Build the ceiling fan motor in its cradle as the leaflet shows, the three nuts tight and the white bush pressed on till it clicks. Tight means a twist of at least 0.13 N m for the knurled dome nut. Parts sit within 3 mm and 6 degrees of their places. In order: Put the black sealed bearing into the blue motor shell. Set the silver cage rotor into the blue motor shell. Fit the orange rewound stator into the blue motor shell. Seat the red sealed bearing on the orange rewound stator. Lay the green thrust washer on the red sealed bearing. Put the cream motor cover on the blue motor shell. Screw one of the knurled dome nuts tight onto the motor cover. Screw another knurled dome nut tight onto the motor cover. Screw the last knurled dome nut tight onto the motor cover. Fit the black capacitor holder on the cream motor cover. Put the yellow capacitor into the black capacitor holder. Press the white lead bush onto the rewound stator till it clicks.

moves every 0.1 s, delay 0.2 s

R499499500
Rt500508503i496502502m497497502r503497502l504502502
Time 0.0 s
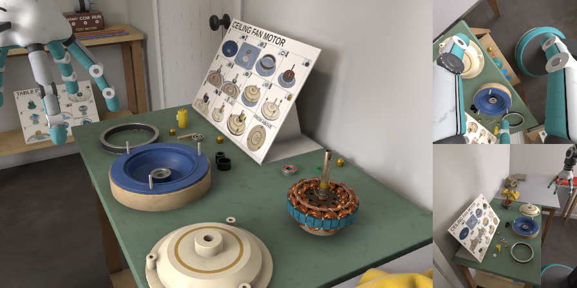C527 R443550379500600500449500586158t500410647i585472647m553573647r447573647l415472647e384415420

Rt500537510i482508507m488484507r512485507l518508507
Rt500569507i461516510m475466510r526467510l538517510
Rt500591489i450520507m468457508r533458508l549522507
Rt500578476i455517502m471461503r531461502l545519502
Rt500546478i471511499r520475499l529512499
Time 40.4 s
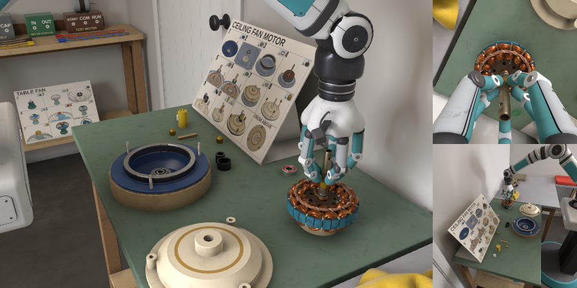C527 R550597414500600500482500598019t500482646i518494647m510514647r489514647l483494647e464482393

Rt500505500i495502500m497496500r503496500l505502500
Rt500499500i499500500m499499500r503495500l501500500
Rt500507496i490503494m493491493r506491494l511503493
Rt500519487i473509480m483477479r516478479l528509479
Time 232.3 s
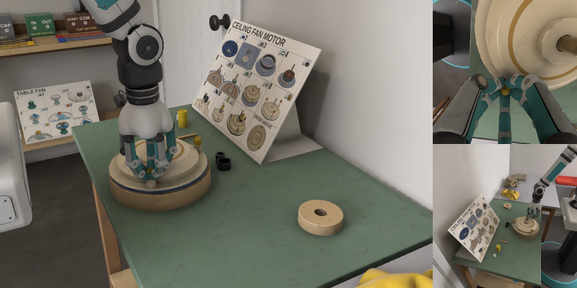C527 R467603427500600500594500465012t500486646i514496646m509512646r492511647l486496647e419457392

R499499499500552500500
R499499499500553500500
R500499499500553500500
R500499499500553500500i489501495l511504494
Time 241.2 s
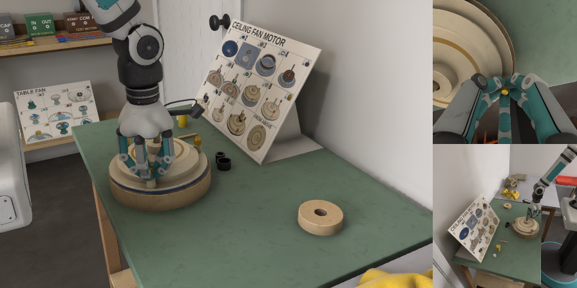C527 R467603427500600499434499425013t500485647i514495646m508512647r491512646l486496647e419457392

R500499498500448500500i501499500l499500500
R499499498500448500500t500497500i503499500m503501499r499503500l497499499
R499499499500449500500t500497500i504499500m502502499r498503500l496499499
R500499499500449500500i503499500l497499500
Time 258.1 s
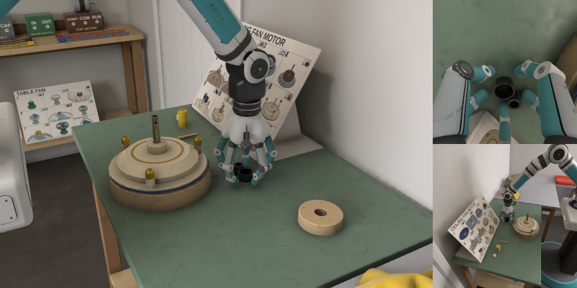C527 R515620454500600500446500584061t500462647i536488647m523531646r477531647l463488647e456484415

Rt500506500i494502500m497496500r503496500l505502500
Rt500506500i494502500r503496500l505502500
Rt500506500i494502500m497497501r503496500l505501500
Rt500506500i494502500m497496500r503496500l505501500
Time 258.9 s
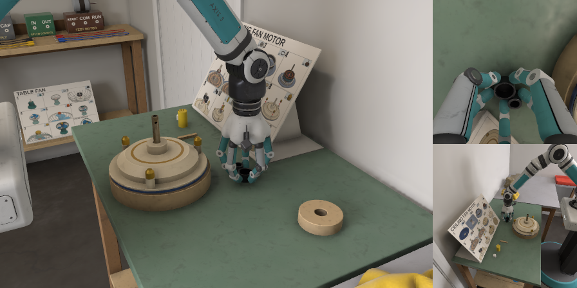C527 R515620454500600500446500584040t500477647i522493647m519525647r482524647l475492647e456484415

Rt500504499i496501498m497496499r503496498l503501499
Rt500508498i490503496m494492497r506492496l507502496
Rt500509497i489504495m494492496r507491496l507502495
Rt500505498r505494497
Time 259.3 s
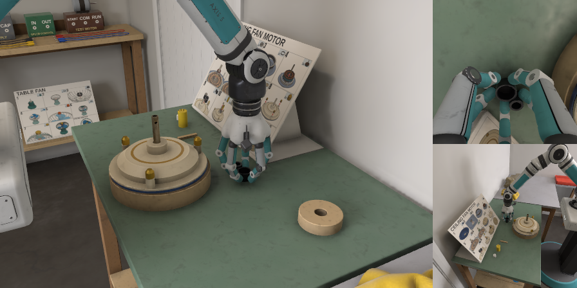C527 R515620454500600500446500584038t500477646i521493646m518524646r483523646l478494647e456484415

Rm497497499
hold
R500496499
R500491499
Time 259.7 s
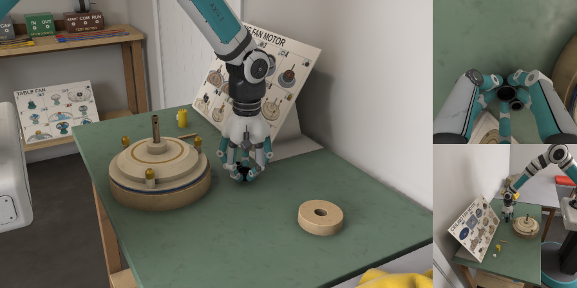C527 R515620454500600500446500584031t500481645i520494646m515521645r485521645l479494645e456484415

R500485499m497497498
R500480499r504494497l507501497
R500482499
hold
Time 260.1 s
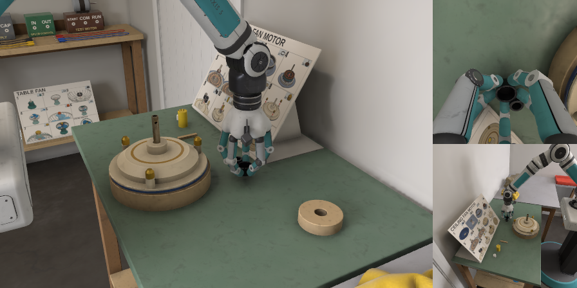C527 R516616454500600500446500584031t500481645i520494646m515521645r485521645l479494645e455482414

Ri490502495m498497498
Rr505495497
R499499498
R494491497500501500500
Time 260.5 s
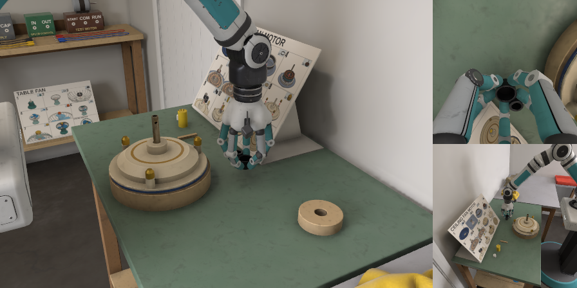C527 R516613454500600500446500584031t500481645i519494646m515521645r484521645l479494645e454480413

R484479496
R474468494500502500500
R466462492500503501500
R462460491
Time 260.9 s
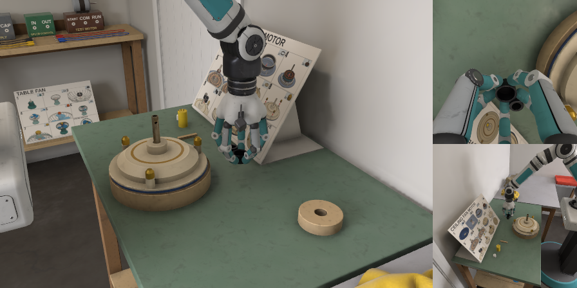C527 R511607453500600500446500584031t500481645i519494646m515520645r485521645l479494645e450477411

R460460490500502501500
R460461490500503501500
R459463490500503501500
R458466490500503502500
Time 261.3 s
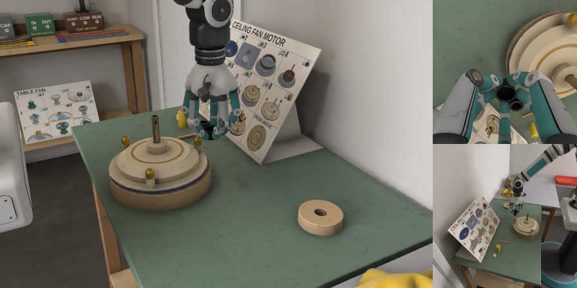C527 R495590449499600500450500587031t500481645i519494646m515520644r485521645l479494645e434464403

R458469490500503502500
R463479491i491503496m497498499r504494497l506502498
R472495492
R483504495
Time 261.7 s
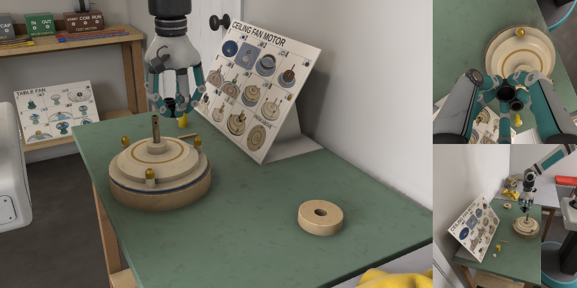C527 R479577446499600501453499588031t500481645i519494646m515520644r485521645l479494645e416456391

R493503498l507502497
Rm498498499
hold
hold
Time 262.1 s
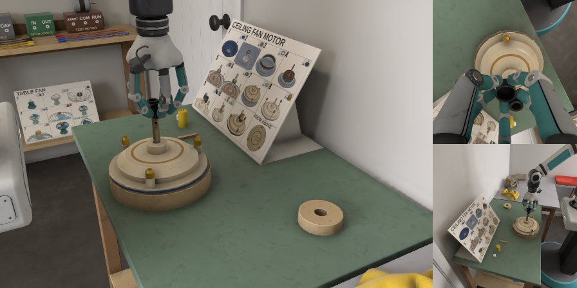C527 R470577444498600500454499589031t500481645i519494646m515521645r484521645l479494646e410455387

R501505499
R501510499
R501511499i490502495
R500508499
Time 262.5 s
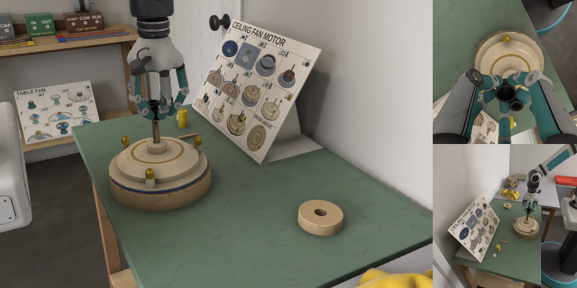C527 R471579444498600500454499589031t500481645i519494646m515521645r484521645l479494646e411455388

R500504499
hold
hold
hold
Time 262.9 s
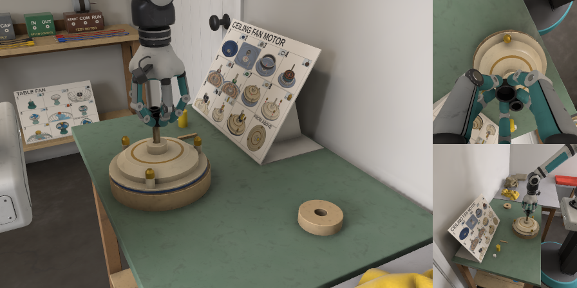C527 R471582444498600500454499589031t500481645i519494646m515521645r484521645l479494646e413456390

R499513499
R499526499
R499528499
R500523499
R500516499501501500500
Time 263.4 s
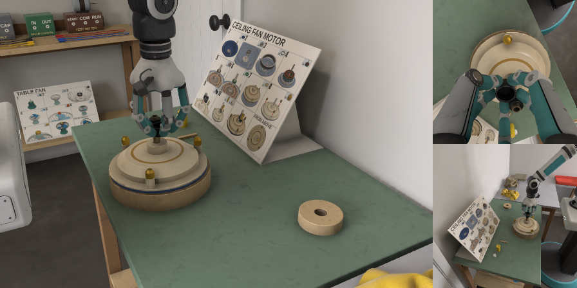C527 R471587444498600500454499589031t500481645i519494646m515521645r484521645l479494646e416457393

R499509498
R499503498
hold
Ri491503496
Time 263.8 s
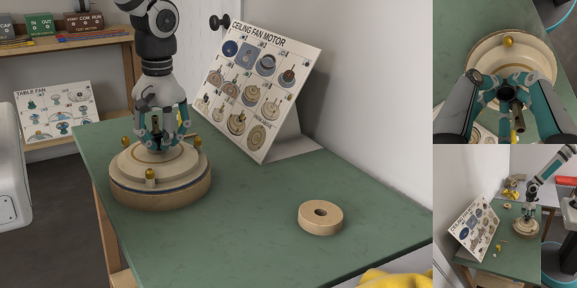C527 R471595444497600501454498589031t500481645i519494646m515521645r484521645l479494646e421458397

hold
Rt500502499i493502497r504496498l505501498
Rt500501500i497501499m499500500r501499499l502500499
Rt500499500i500499500m500501500r500501500l499500500
Ri501500500m501501500
Rt500499500m501501500r500501500l499500500
Rt500499500i501500500m501501500r499501500
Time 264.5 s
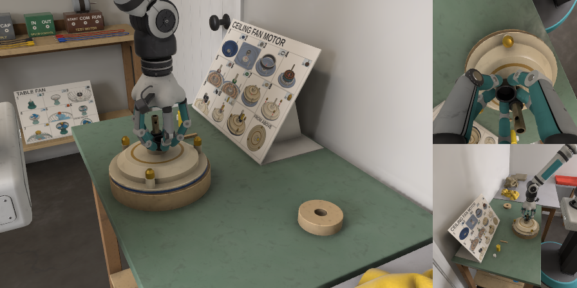C527 R471595444497600501454498589032t500480645i520494646m515521645r484521645l478493646e421458396

Rt500497500i503499500m502503500r498503500l497499500
Rt500491500i509497499m504506500r495507500l493497500
Rt500487501i513496500m507510501r494510501l490496500
Rt500487501i513496500m507510501r494510501l489496500
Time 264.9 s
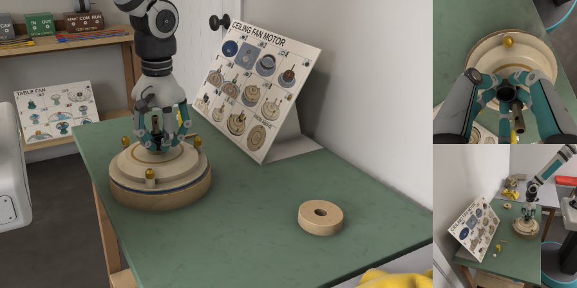C527 R471595444497600501454498589036t500479645i521493647m516522645r483523645l477493646e421458397

Rt500491501r496506501l492497501
Rm502503501
R500498499r500500501
R500491499t500499500m499499501r501499500
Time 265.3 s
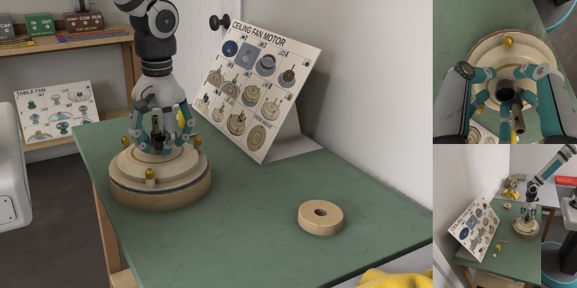C527 R471596444497600501454498589059t500465646i533489646m523531646r477532646l467489646e421458397

R500483499m498498500r502498500
R500470498500500499500m498498500
R500461498
R499463499500500499500
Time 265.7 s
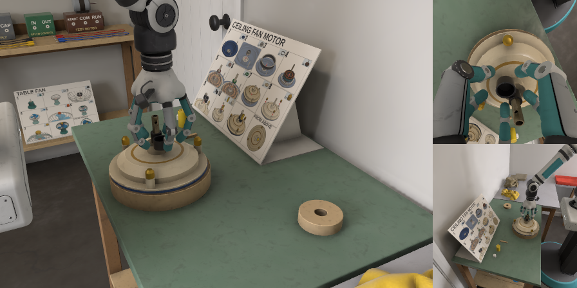C527 R471592444497600501454498589062t500462646i536488646m523532647r477532647l464488647e419458395

R499471499499500499500
R500484499
R501495499500500500500
hold
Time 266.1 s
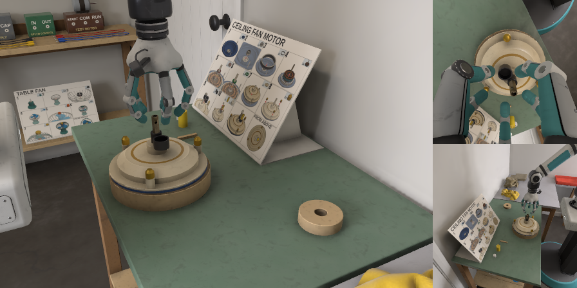C527 R471577444500600500454499589060t500462646i536488646m522531646r478531647l464488647e410455387

hold
R501499515500499500500t500501500i499500500m499499500r501498500l502501500
R502499533500498500500t500505500i496501500m498496500r503496500l505502500
R502501546500497500500r503496500l505502500
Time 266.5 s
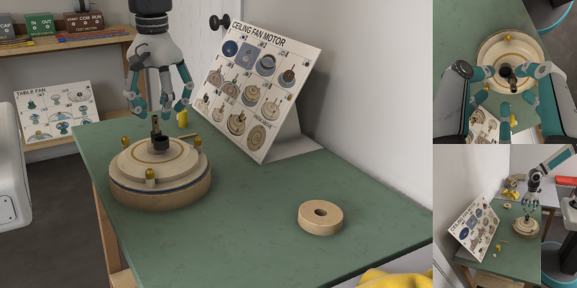C527 R471576444500600500454500589060t500462646i536488646m522531646r478531647l464488647e410455387

R503502551500497500500t500505500i496501500m498496500r503496500l505501500
R503504553501497500500t500503500i496501500m497496500r502497500
R502507553501497500500t500506498i492503497m495493497r505493497l509503496
R502511553501497500500t500501500i500500501m499500500r501499500l501500500
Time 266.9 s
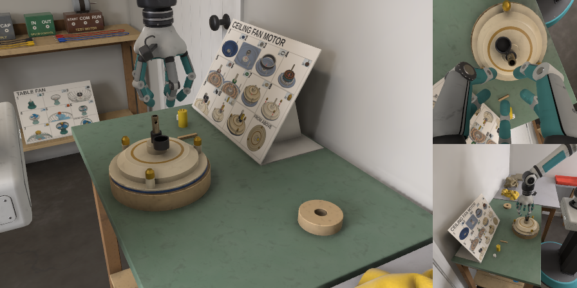C527 R472576463500600499451500587051t500467646i533489646m520528646r480527647l469490647e417458398

R503514553501497500500t500501500i499501500m499499500r501498500l502501500
R503515552501497500500t500498501i502500501m501502501r498502501l497499501
R503516551501497500500l498499501
R503517551501497500500
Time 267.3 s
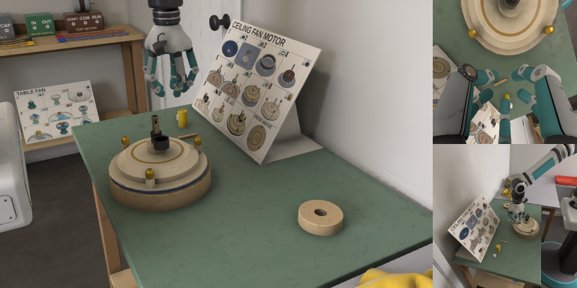C527 R473581487499600499447500585044t500470646i529490646m518525646r483524646l473491646e425465414

R502517550501497499500
R502518548501497499500
R502518544502497500500
R502516533
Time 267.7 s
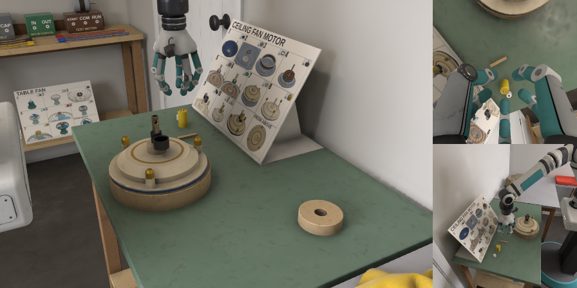C527 R474588507499600499444501583046t500469646i530491646m518525646r482525646l471490647e430478431

R501512521501499500500
R500505509
R500500502
hold
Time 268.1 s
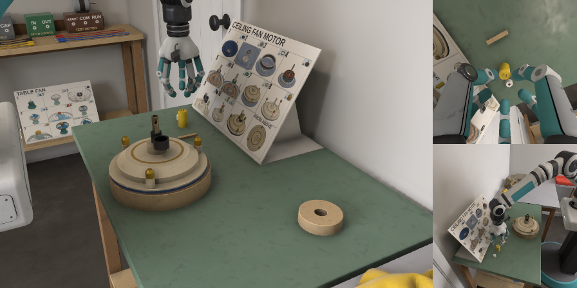C527 R474596524499600499441500581046t500469646i530491646m518525646r482525646l471490647e433490442

hold
R500514499
R500529499501499499500
R499533498
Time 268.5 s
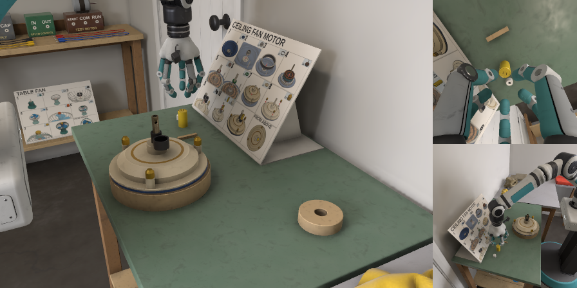C527 R474597526499600500441500580046t500469646i530491646m518525646r482525646l471490647e433491443

R499527498
R499520498
R500514498
R500506499
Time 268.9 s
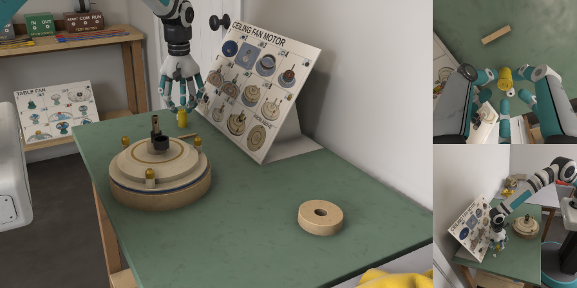C527 R474610526500600500440500580046t500469646i530491646m518525646r481525646l471490647e435496446

hold
R499499499
hold
Rt500501500i499500500m500499500r501499500l502501499
Rt500504500i496501500m498497500r503497500l505502499
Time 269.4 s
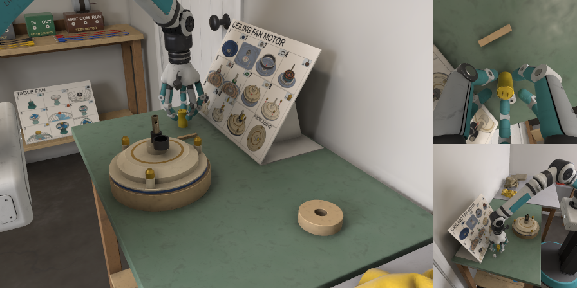C527 R474614526500600500440500580046t500469646i530491646m518525646r481525646l471490647e435498447

hold
Rt500504500i496501500m498497500r503497500l504502500
Rt500504500i496501500m498497500r502496500l504501500
Rt500504500i496501500m498497500r502496500
Rt500504500i496501500m498497500r502496500l504501500
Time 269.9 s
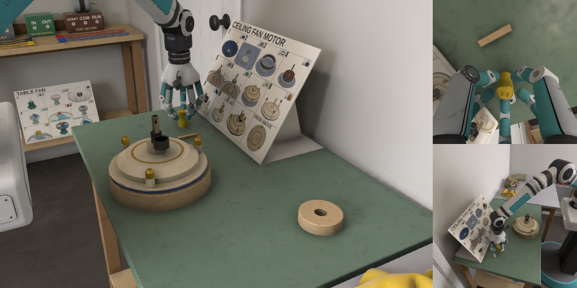C527 R474614526500600501440500580039t500473646i526492646m516522646r484522646l475492646e435498447

Rt500504500i496501500m498497500r503496500l504501500
Rt500504500i496501500m498497500r503496500l504501500
Rt500504500i496501500m497497500r503496500l504502500
Rt500505500i496501500m497497500r503496500l504502500
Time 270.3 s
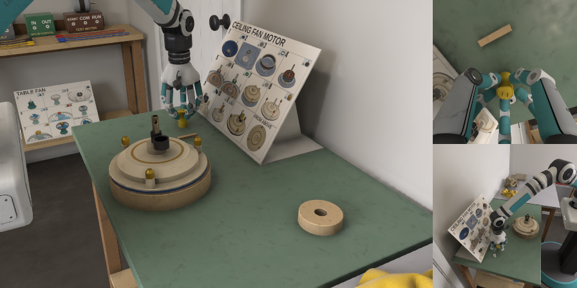C527 R474614526500600501440500580030t500478646i522493646m514519646r486518646l479493646e435498447

Rt500499500i500500501m497497500r500500499l502501500
Rt500502499i498501499m499498499r502497498l502501499
Rt500505497i493502496m496494497r505493496l507502496
Rt500507497i492503496m496494496r506492496l508502496
Rt500506497r505493496
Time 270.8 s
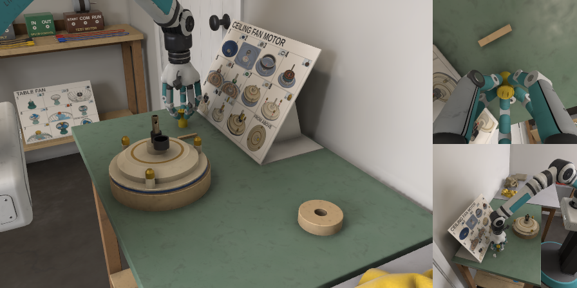C527 R474614526500600500440500580024t500480647i520494647m512517647r488516647l482494647e435498447

hold
hold
R499494499
R499489499
R499483498
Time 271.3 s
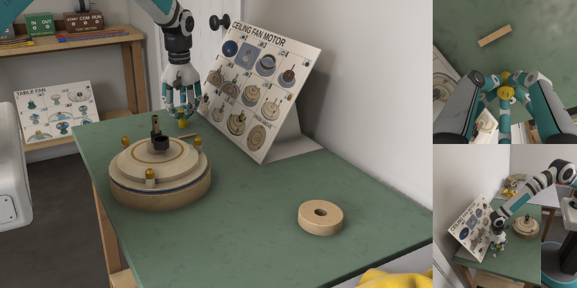C527 R474614526500600500440500580022t500481646i519494646m512516646r489515646l483494646e435498447

R499481498
R500486499
hold
hold
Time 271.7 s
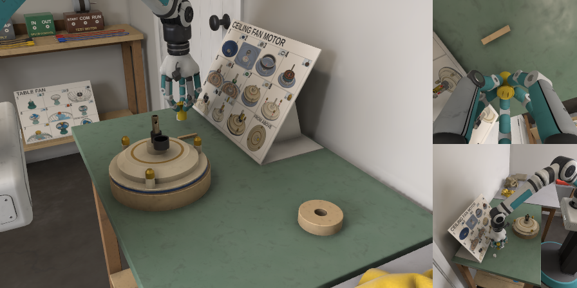C527 R474607526500600501440500580022t500481646i519494646m512516646r489515646l483494646e434495445

hold
R504492482500501500500
R509485465500502500500
R513480453501503500500
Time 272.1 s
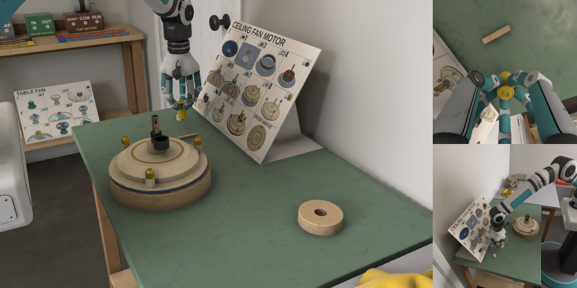C527 R474607526500600500440500580022t500481646i519494646m512516646r489515646l483494646e434495445

R513480447500503500500
R511479445499503500500
R508478445499503500500t500505498i492502496r504494497l507503497
R504476445500503500500
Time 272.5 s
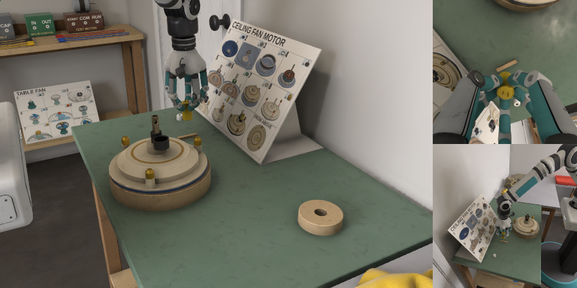C527 R479600508500600501443499582022t500481646i519494646m512516646r489515646l483494646e434482433

R500474446500503500500
R497473446499503500500
R496473446499503501500
R496474445499503501500
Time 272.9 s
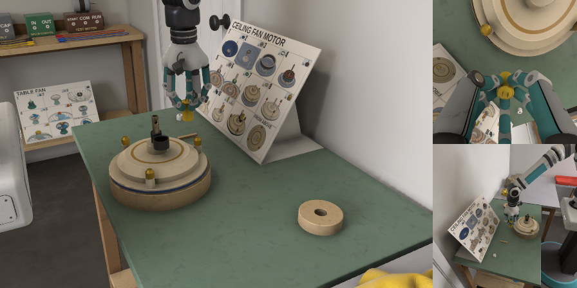C527 R482589481501600502447499585023t500481647i519494646m512516646r489515647l483494647e430468417

R494476445499503500500
R485484449499503500500
R477492454
R477499466
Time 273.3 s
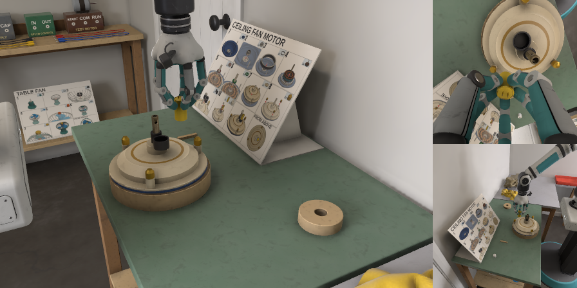C527 R480579461500600502451499587023t500481647i519494646m512516646r489515647l483494647e421459399

R481503479
R489503490
hold
hold
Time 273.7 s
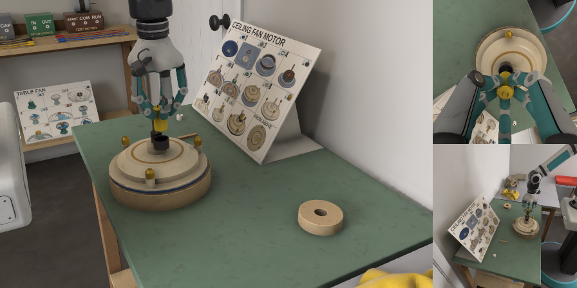C527 R470579445500600501452499588023t500481647i519494646m512516646r489515647l483494647e411455388

hold
R500507499
R501514498
R500514498500501499500
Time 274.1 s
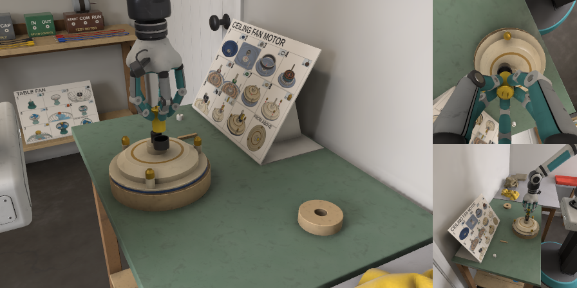C527 R470579445500600501452499588023t500481647i519494646m512516646r489515647l483494647e411455388

R500511498
hold
R500501499
hold
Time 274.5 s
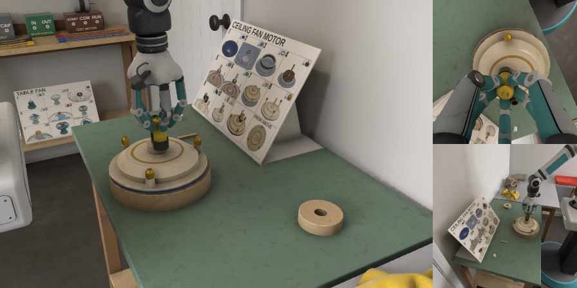C527 R470585445501600500453500588023t500481647i519494646m512516646r489515647l483494647e414456391

hold
R500502499
R500506499
R500506499
R500504499i493502497l508502496
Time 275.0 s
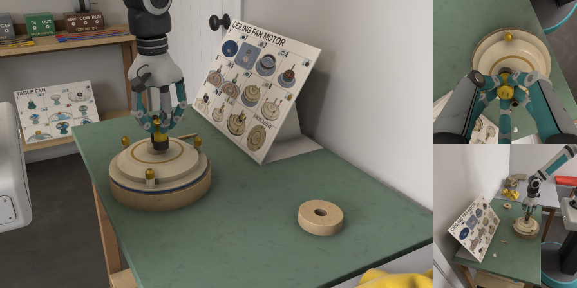C527 R471586445501600501453500588023t500481647i519494646m512516646r489515647l483494647e414456391

R500502498
hold
hold
hold
